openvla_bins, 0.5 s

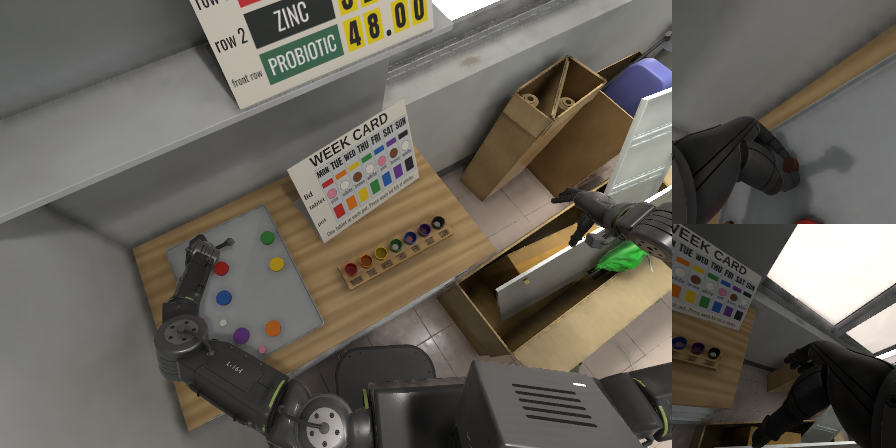R 488 -7 682, 3 39 92, -6 -92 39, 81, tips 13 -10 103, 18 89 104, 3 90 105, -11 90 102, -24 88 86. L -412 85 1054, 2 39 92, 70 65 -29, 10, tips 12 -23 105, 12 -55 105, 6 -37 62, -8 -34 55, -18 -33 50. Base. Camera 1009, -3 -39 -92

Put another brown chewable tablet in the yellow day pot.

128 128 128 128 128 128 255 128 128 128 128 128 128 128 128 128 128 128 128 128 128 128 128 128 128 128 128 128 0 129 119 126 130 136 125 128 128 126 128 128 126 129 128 126 128 128 128
